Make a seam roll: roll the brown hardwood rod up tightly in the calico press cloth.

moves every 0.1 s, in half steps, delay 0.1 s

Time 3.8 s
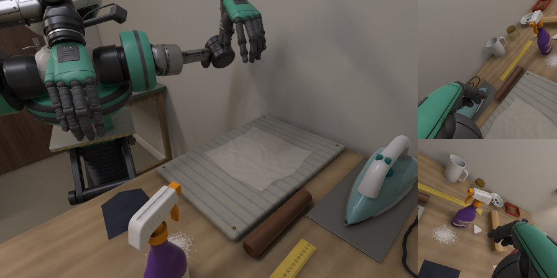C532 R445551351500600500538500408096t515488623i521606624m504606625r487607622l472604602e355515344 L516535410500600500461500592096t515512623i521394624m504394625r487393622l472396602e506550488

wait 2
L502506499500502500500
L504514499502504499500
L506526498504506501500
Re500500500 L507536495506510500500e498518501
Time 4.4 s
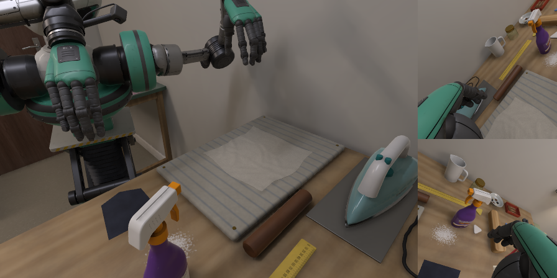C532 R445551351500600500538500408096t515488623i521606624m504606625r487607622l472604602e355515344 L517538410500600501463499593096t515512623i521394624m504394625r487393622l472396602e505551489

L508546493506512500500e497524499
L509556490506516500500e495530504
L507566489506518500500e492530503
L501572485506522500500e494538500
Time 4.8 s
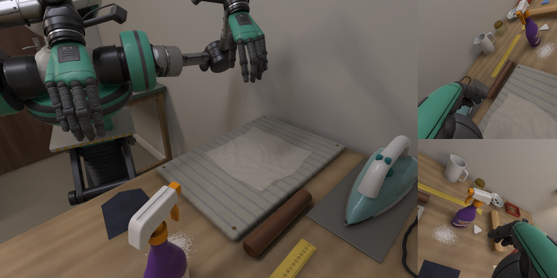C532 R445551351500600500538500408096t515488623i521606624m504606625r487607622l472604602e355515344 L519548409500600506472495596096t515512623i521394624m504394625r487393622l472396602e505555489

L495576480506526500500e494540496
L488586477505530502500e492546496
L479584471503532503500e492546494
L472586467501534504500e492550488
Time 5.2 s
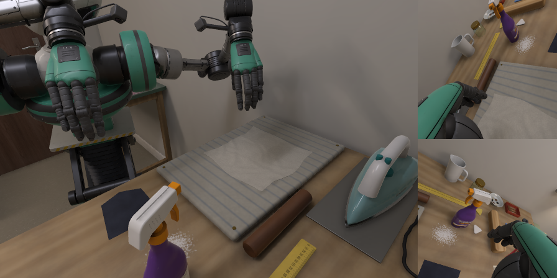C532 R445551351500600500538500408096t515488623i521606624m504606625r487607622l472604602e355515344 L517565404500600510492490599096t515512623i521394624m504394625r487393622l472396602e504564488

L462582464499538504500e492550484
L455576461497538503500e492550482
L448570459495538504500e492546477
L443562458493538505500e491544475
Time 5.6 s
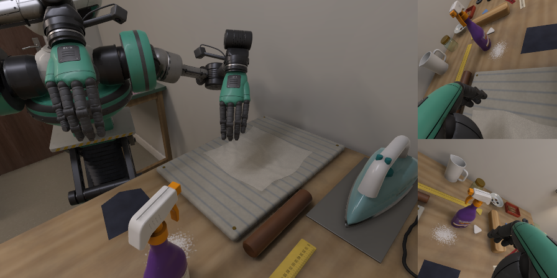C532 R445551351500600500538500408096t515488623i521606624m504606625r487607622l472604602e355515344 L508584395501600508522492597096t515512623i521394624m504394625r487393622l472396602e502576484

L442554461492536503500e491540475
L443544465492532503500e493536475
L449534469492528503500e494530477
L455526473492524503500e495524480
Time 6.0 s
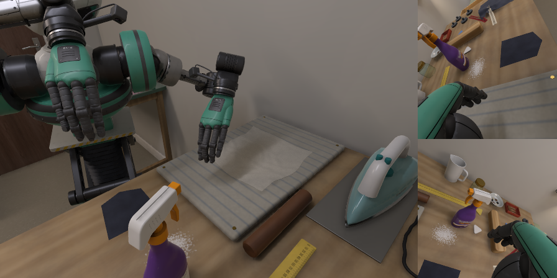C532 R445551351500600500538500408096t515488623i521606624m504606625r487607622l472604602e355515344 L497593388500600504543496590096t515512623i521394624m504394625r487393622l472396602e501581480

L466518480494518500500e495518487
L476512487496512501500e497514491
L487504494
L496502499
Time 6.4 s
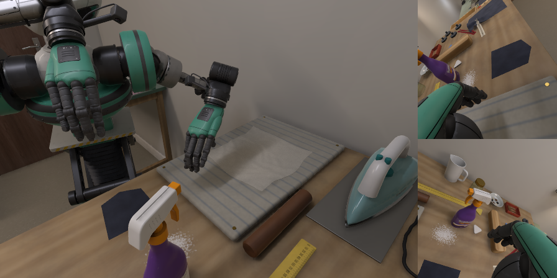C532 R445551351500600500538500408096t515488623i521606624m504606625r487607622l472604602e355515344 L490596384500600501553500585096t515512623i521394624m504394625r487393622l472396602e500585476

hold
hold
hold
B500500502
B501499509
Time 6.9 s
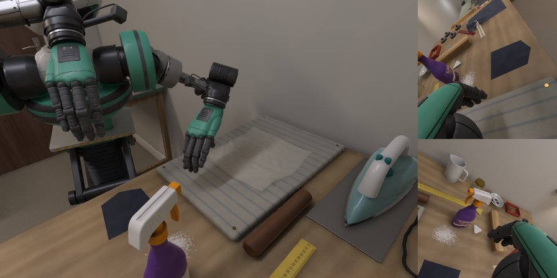C532 R445551351500600500539500408096t515488623i521606624m504606625r487607622l472604602e356515344 L490596384500600500553500585096t515512623i521394624m504394625r487393622l472396602e500585476

B502498520
B504498533
B505497544
B506496553
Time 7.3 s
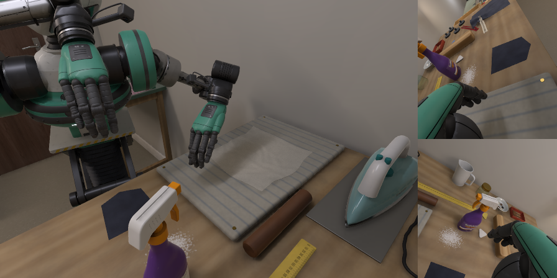C532 R452551355500600500546500411096t515488623i521606624m504606625r487607622l472604602e364515340 L495596391500600501546500589096t515512623i521394624m504394625r487393622l472396602e496585484

B507496562
R498498501 B508496569
B509495575
B509495579
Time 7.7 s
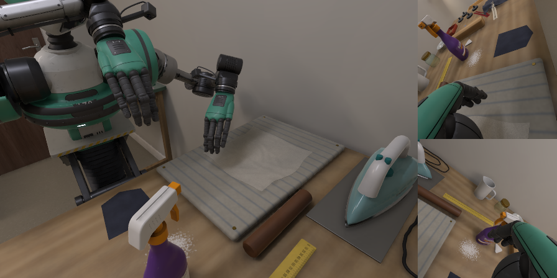C532 R467551366500600500563500422096t515488623i521606624m504606625r487607622l472604602e384515334 L502596410500600500527500596096t515512623i521394624m504394625r487393622l472396602e486585501

B510495581
B510495581
B509494580
L500498500499500498500 B509495577
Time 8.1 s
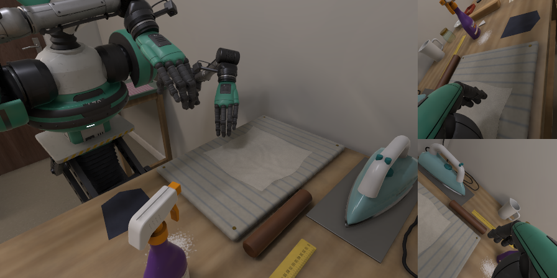C532 R481551380500600500577500437096t515488623i521606624m504606625r487607622l472604602e403515332 L506597430499600500507500600096t515512623i521394624m504394625r487393622l472396602e473585514

L498498501 B508495571
B508496565
B506496557
B506497548
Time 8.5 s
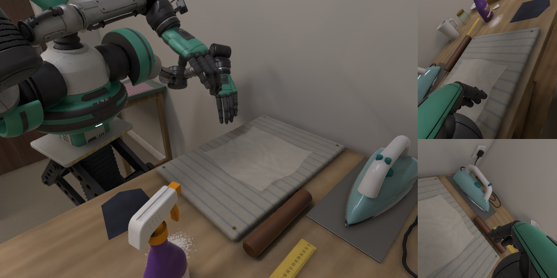C532 R491551396500600500589500454096t515488623i521606624m504606625r487607622l472604602e425515334 L506596451500600500486500599096t515512623i521394624m504394625r487393622l472396602e455586527

B504497537
B503498526
B501499514
hold
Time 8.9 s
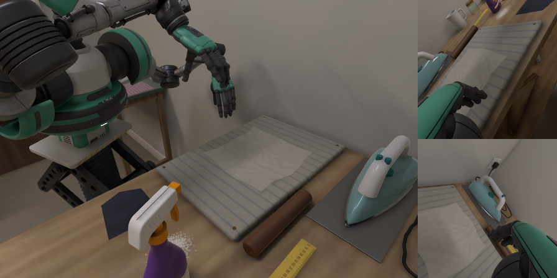C532 R495551405500600500593500463096t515488623i521606624m504606625r487607622l472604602e438515337 L504596461500600500476500597096t515512623i521394624m504394625r487393622l472396602e444586533

hold
hold
hold
R511510482500504500500t500505501i500495501m500494500r500495500l500496502
R523524462500506500500t500511501i500489501m500489500r500489500l500492504
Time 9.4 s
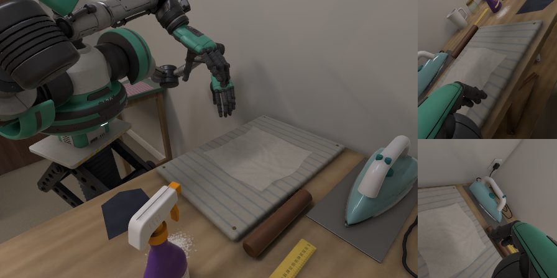C532 R495551405500600500593500463096t515488623i521605624m504606625r487606622l472604602e437515336 L504596461500600500477500597096t515512623i521394624m504394625r487393622l472396602e444586533

R537538443500510500500t500511501i500488501m500488500r500488500
R547546429500514500500t500513500i500488500m500488500r500488500l500495502
R553552420500516500500t500504501i500499500m500499500r500494500l501495503
R551552421500514500500t501519500i500491500m500495500r500494500l501493503
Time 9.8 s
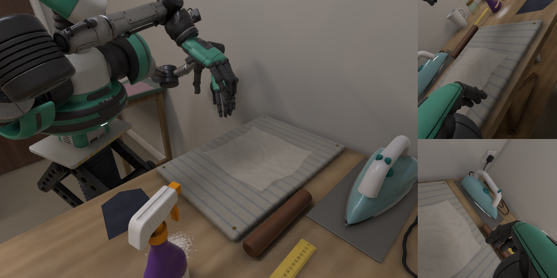C532 R503560393499600500589501455073t515503624i521590626m504591625r488591622l472596606e436521330 L504596461500600500477500597096t515512623i521394624m504394625r487393622l472396602e444586533

R551552421499514498500t500504500i500497500m500496500r500497500
R551552421499516498500t500500499r500497500
R551552421499516498500t500505499i500495500m500496500
R551552421500514500500t500498500i500500499m500498500
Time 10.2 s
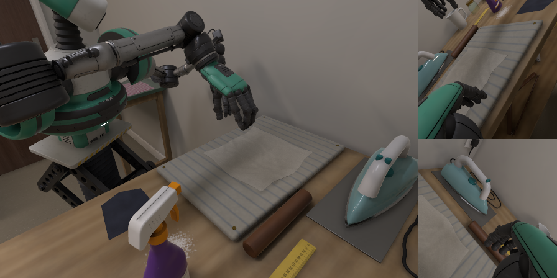C532 R513569378500600500585500447063t515510625i521586626m504588625r488588622l473590609e436526326 L504596461500600500477500597096t515512623i521394624m504394625r487393622l472396602e444586533

R549552422500514500500i500501500m500499500
R549552422499516498500
R551552421499516498500
R551552421499514498500
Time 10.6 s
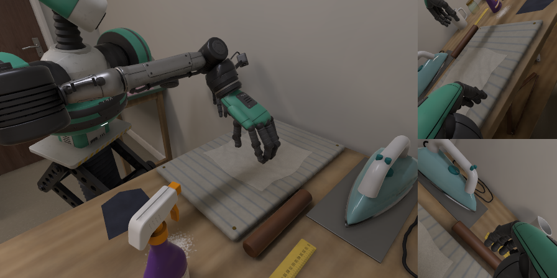C532 R524580362499600500579501438063t515508625i521586626m504586625r488587622l473589609e436532324 L504596461500600500477500597096t515512623i521394624m504394625r487393622l472396602e444586533

R551550421499514498500
R548550424499514498500
R540542437499512498500
R531530455499510498500
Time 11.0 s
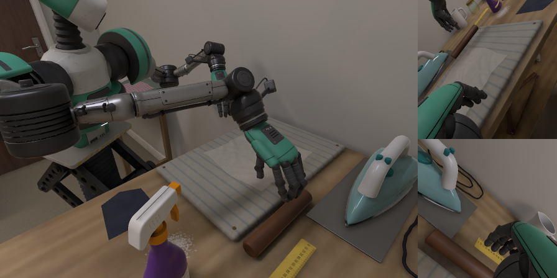C532 R534591345500600500572500431064t515508625i521587626m504586625r488587622l473589609e438538326 L504596461500600500477500597096t515512623i521394624m504394625r487393622l472396602e444586533

R517516477
hold
hold
R498498501500500500500
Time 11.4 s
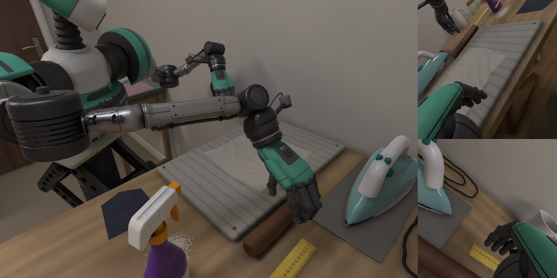C532 R539596339500600500569500428064t515508625i521587626m504586625r488587622l473589609e440541328 L504596461500600500477500597096t515512623i521394624m504394625r487393622l472396602e444586533

hold
R500502500t500501500i500498500m500497500r500497500l500499500
R499516503t500503500i500496500m500495500r500495500l500497500
R495534504500502500500m500495500r500495500l500496500
R493546505t500503500i500496500m500496500r500496500l500496500
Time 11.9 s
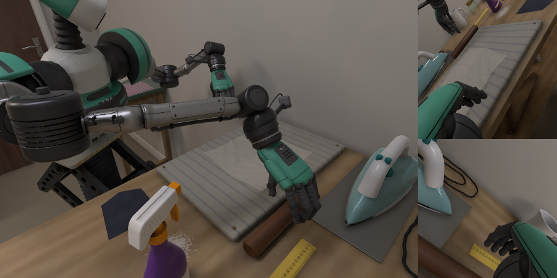C532 R538598339500600500569500427059t515509625i521584626m504582625r488583622l473587609e440543328 L504596461500600500477500597096t515512623i521394624m504394625r487393622l472396602e444586533

R494550502t500503500i500496500l500496500
R496546501t500503500
R496538501m500499500r500499500
R499532503t500511498i500494499m500496499
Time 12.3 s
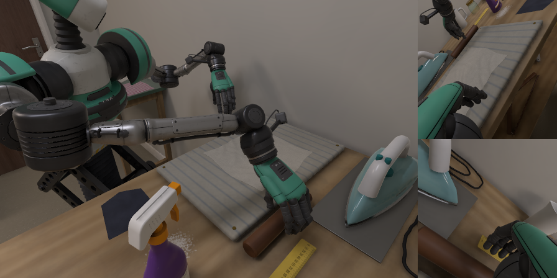C532 R537608340500600500568500427052t515513625i521580626m504580625r488580622l473582609e441546328 L504596461500600500477500597096t515512623i521394624m504394625r487393622l472396602e444586533

R498530501t500502500i500498500m500499500
R500518500t500499500i500501500m500501500
hold
hold
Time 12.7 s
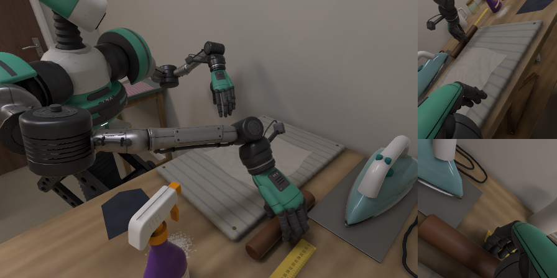C532 R537613340500600500568500427047t515516624i521577625m504578625r488580622l473582609e441548328 L504596461500600500477500597096t515512623i521394624m504394625r487393622l472396602e444586533

Rt500503500i500497500m500497500r500497500l500498500
Rt500505500i500495500m500495500r500495500l500496500
Ri500495500m500495500r500495500
Rt500504500i500498500m500495500r500495500l500496500
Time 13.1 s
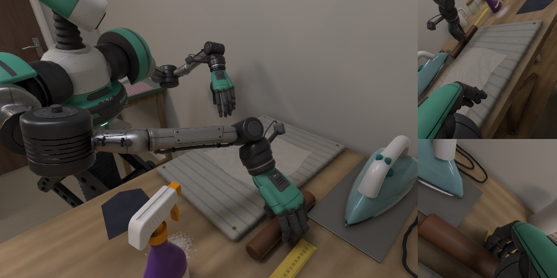C532 R537613340500600500568500427044t515517624i521576626m504577625r488577622l473580609e441548328 L504596461500600500477500597096t515512623i521394624m504394625r487393622l472396602e444586533

Rt500504500i500501500m500495500r500495500l500496500
Rt500504500m500495500r500495500l500496500
Rt499500500i500499500m500499500r500495500l500496500
R500500500t500511498i500493499m500498499r500498499l500495500
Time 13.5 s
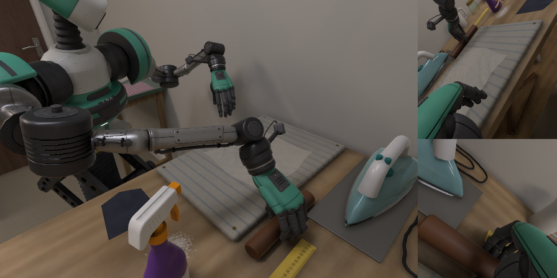C532 R537613340500600500568500427038t515521625i521575626m504571626r488571622l473574609e441548328 L504596461500600500477500597096t515512623i521394624m504394625r487393622l472396602e444586533

Rt502524494i500487498m500495498r500497499
Rt503531490i500484496m500492497r500495499
Rt502529490m500491497
Rt502530490i499483496m500489497l500498500
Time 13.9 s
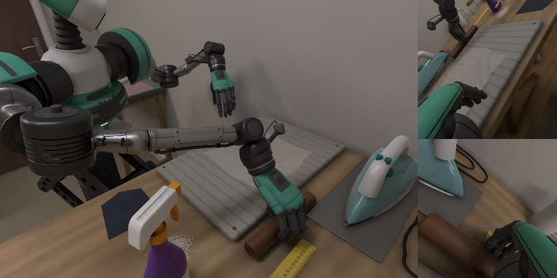C532 R537613340500600500568500427033t516524624i521572625m504571625r487571622l473570609e441548328 L504596461500600500477500597096t515512623i521394624m504394625r487393622l472396602e444586533

Rt501529490r501494498
Rl500498500
hold
R500496500
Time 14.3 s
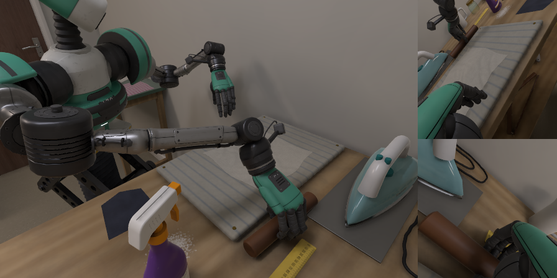C532 R537613340500600500568500427032t517524624i521571625m504570625r488569621l473568609e441548328 L504596461500600500477500597096t515512623i521394624m504394625r487393622l472396602e444586533

R500480500
R500460500
R499442503
R498434507t499530490r500496499
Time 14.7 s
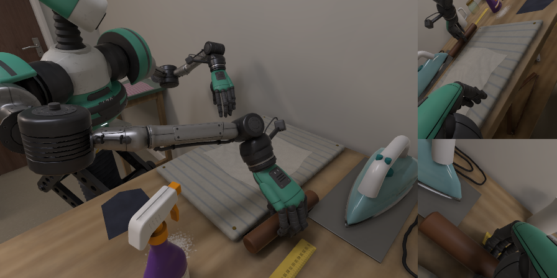C532 R537608340500600500568500427032t517524624i521571625m503570625r488569621l473568609e440545327 L504596461500600500477500597096t515512623i521394624m504394625r487393622l472396602e444586533

R497442528
R496456554
R495476582
R494490599
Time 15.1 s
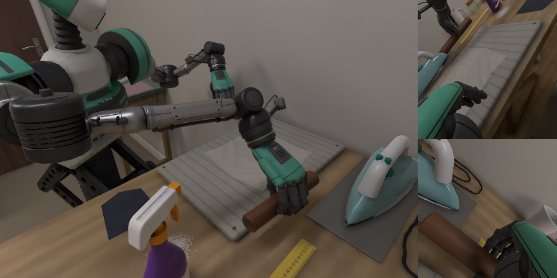C532 R537597347500600500568500427032t516524624i521571625m503570625r487570621l473568609e442541330 L504596461500600500477500597096t515512623i521394624m504394625r487393622l472396602e444586533

R492498604
R493498606
R493498606
R492500604
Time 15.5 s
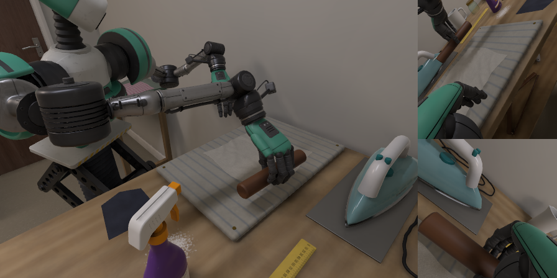C532 R535597369500600500568500427032t516524624i521571625m503570625r487570621l473568609e448540341 L504596461500600500477500597096t515512623i521394624m504394625r487393622l472396602e444586533

R492500604t498530490m501490497
R492500604
R492498604e522522571
R493498602e519538572
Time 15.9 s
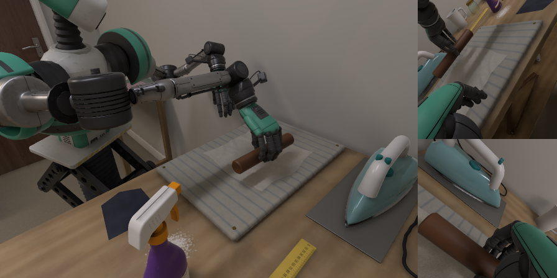C532 R534597388500600500568500427033t515524624i521571625m504571625r487570621l473568609e452541351 L504596461500600500477500597096t515512623i521394624m504394625r487393622l472396602e444586533

R494500585e514530565
R496500561
R498498530
R499498509
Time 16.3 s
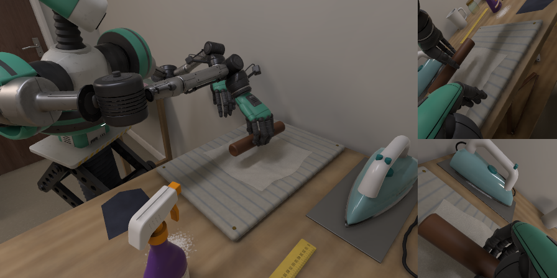C532 R533597407500600500568500427033t515523624i521571625m504571625r487570621l473568609e455546365 L504596461500600500477500597096t515512623i521394624m504394625r487393622l472396602e444586533

hold
hold
R501518502502498499500
R501534504502494499500
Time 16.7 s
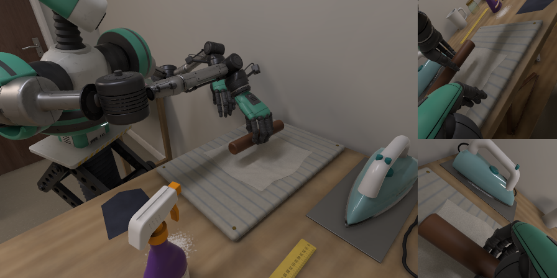C532 R533597407500600500568500427033t515523624i521571625m504571625r487570621l473568609e455546365 L504596461500600500477500597096t515512623i521394624m504394625r487393622l472396602e444586533

R501540502
R500532500500496500500
R500528500
R498526501t499523493i500488497m501492498r500497500
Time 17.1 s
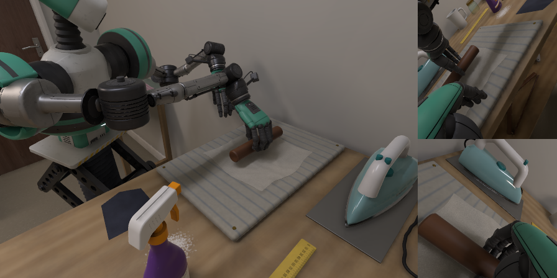C532 R533604408500600501571500429033t515523624i521571625m504571625r487570621l473568609e455549365 L504596461500600500477500597096t515512623i521394624m504394625r487393622l472396602e444586533

R498516501t500508498i500496499m500497499r500499500
Rt500499500i500501500m500501500r500501500l500501500
Rt500499500i500501500m500501500l500502500
Rt500499500i500502500m500502500r500502500l500503500
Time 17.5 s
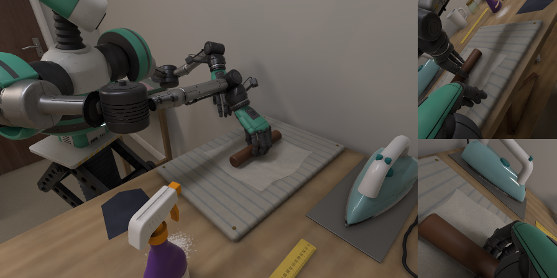C532 R533608408500600501571500429035t515522624i521572625m504571626r487571622l473568609e454551365 L504596461500600500477500597096t515512623i521394624m504394625r487393622l472396602e444586533

Rt500499500i500502500m500502500r500503500l500503500
Rt500494500i500506500m500505500r500506500l500507500
R500500500t500492500i500508500m500507500r500507500l500511500
Rt500494500i500505500m500505500
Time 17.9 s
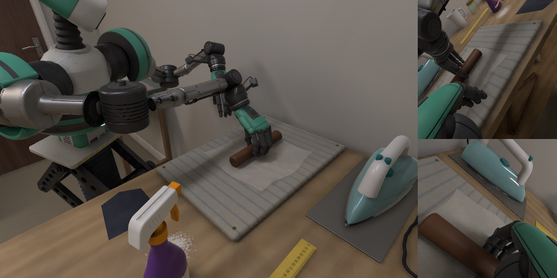C532 R533608408500600501571500429044t515518625i521577625m504576626r487576622l473574610e454551365 L504596461500600500477500597096t515512623i521394624m504394625r487393622l472396602e444586533

Rt500498500i500501500
Rl500502500
hold
hold
R500476500t500496500i500504500m500504500r500504500l500504500 L516500492t500495501i500505501m500506500r500506500l500504502
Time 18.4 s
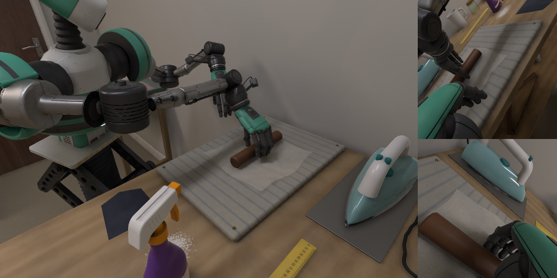C532 R533608408500600501571500429051t515514625i521580625m504579626r487580622l472582610e454551365 L504596461500600500477500597096t515512623i521394624m504394625r487393622l472396602e444586533

R497452499t500503500i500497500m500497500r500497500l500499500 L536500481t500489501i500511501m500511500r500511500l500508504
R487436498500496500500t500505500i500497500m500498500r500495500l500495500 L557498470t500489501i500512501m500512500r500512500
R470438498500490500500t501515498i500492499m500494499 L574500462t500487500i500512500m500512500r500512500l500505502
R437462495500480500500t500503500i500497500m500497500l500499500 L583500458t500488500i500511500m500512500r500512500l501506503e575478467
